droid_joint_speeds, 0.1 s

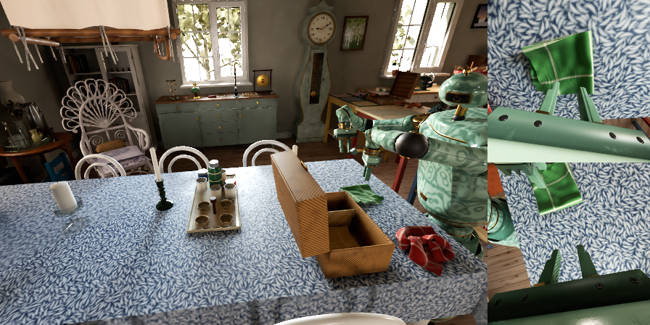R joints 80 48 -46 106 142 -125 -1, 508 -197 153, -7 42 -91, 98 18 0, 30. L joints 121 8 -104 105 130 -95 116, 440 -7 96, 1 7 -100, -10 -99 -7, 34. Torso joints 181. Base. Camera 857 1073 683, 16 -88 -44, -99 -17 -3

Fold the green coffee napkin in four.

[0.00, 0.00, 0.00, 0.00, 0.00, 0.00, 0.00, 0.72, 0.10, -0.20, -0.10, -0.27, 0.09, 0.09, 0.42, 0.69, 0.000, 0.000, 0.000, 0.00]
